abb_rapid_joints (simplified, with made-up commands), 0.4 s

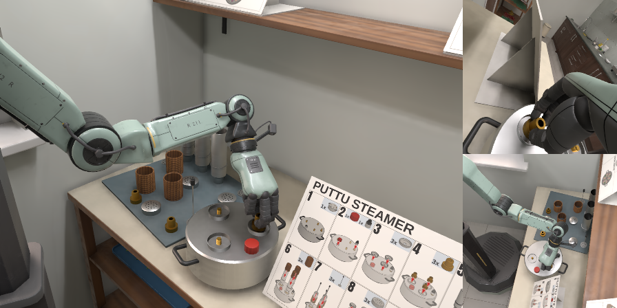R joints 81 30 66 -37 -100 94, 50 -593 139, 0 0 -100, -100 1 0, 14, tips 19 40 148, 31 72 150, 8 73 149, -13 51 67. Torso joints 827. Base. Camera -641 -213 752, 80 -35 -49, -38 -92 3
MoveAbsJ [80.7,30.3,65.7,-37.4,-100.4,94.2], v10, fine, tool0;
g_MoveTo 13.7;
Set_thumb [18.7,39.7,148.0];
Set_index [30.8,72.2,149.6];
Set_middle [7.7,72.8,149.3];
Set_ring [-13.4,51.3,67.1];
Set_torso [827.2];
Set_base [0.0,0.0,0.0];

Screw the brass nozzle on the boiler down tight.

MoveAbsJ [80.6,29.8,66.6,-37.5,-99.8,92.9], v10, fine, tool0;
g_MoveTo 15.8;
Set_thumb [18.8,38.6,148.0];
Set_index [30.9,73.4,149.7];
Set_middle [7.7,73.9,149.4];
Set_ring [-13.4,51.4,67.0];
